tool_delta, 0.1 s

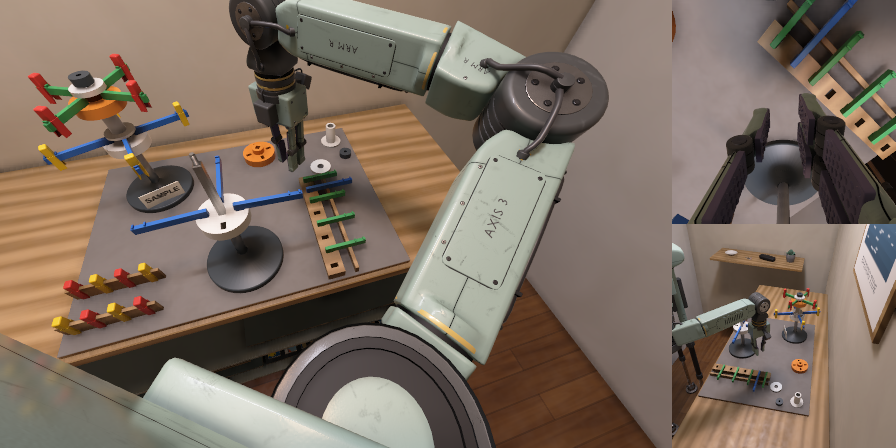R -98 378 453, 0 100 0, 86 0 -52, 24. Base. Camera 539, 0 81 59, 100 0 0

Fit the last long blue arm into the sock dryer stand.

R531521525500500548500 B500500500
